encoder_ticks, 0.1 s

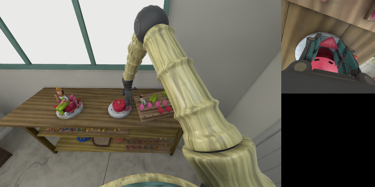R joints 127 -3 5 91 0 -35 99, 816 -146 69, 0 3 -100, -100 7 0, 45. Torso joints 641. Base. Head -19 38. Camera 131 -28 702, 75 -26 -61, -32 -95 0
3488,2018,2101,3082,2044,1646,3177,45,641,0,0,2048,1834,2478

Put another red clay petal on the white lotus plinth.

3480,2016,2098,3080,2045,1652,3176,35,639,0,0,2048,1834,2478
